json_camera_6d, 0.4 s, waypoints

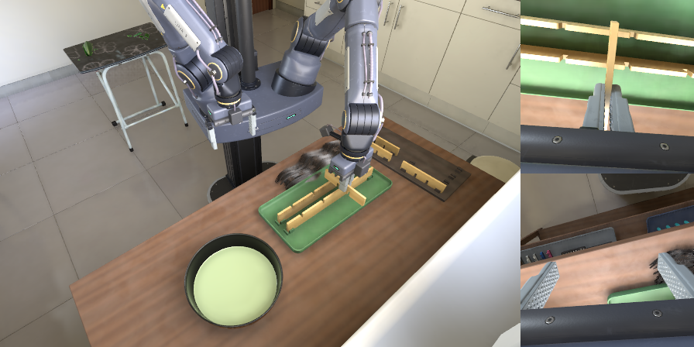R -77 -104 911, 3 69 73, 88 -36 30, 110. L 233 33 869, 3 68 73, 78 -47 40, 5. Base. Camera 748, -4 -69 -72
{"right": {"position": [-0.077, -0.104, 0.911], "rotation": [-0.468, -0.630, 0.620, 0.883, -0.361, 0.300], "gripper": 0.110}, "left": {"position": [0.233, 0.033, 0.869], "rotation": [-0.620, -0.557, 0.553, 0.784, -0.470, 0.405], "gripper": 0.005}, "base": [0.000, 0.000, 0.000]}

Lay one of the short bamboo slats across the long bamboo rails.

{"right": {"position": [-0.077, -0.104, 0.911], "rotation": [-0.468, -0.630, 0.620, 0.883, -0.361, 0.300], "gripper": 0.110}, "left": {"position": [0.117, 0.067, 0.844], "rotation": [-0.606, -0.562, 0.563, 0.795, -0.456, 0.401], "gripper": 0.000}, "base": [0.000, 0.000, 0.000]}
